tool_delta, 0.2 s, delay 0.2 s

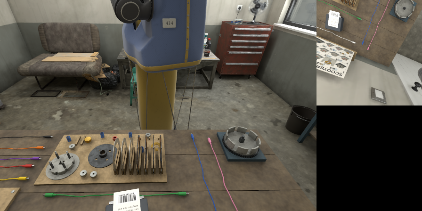R 184 -170 281, 0 100 0, 93 0 36, 152, tips 0 -92 177, 15 90 178, -15 90 178. Base. Camera 579, 1 57 82, 100 -1 0

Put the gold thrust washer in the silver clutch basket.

R505504497500500500500 B462563431
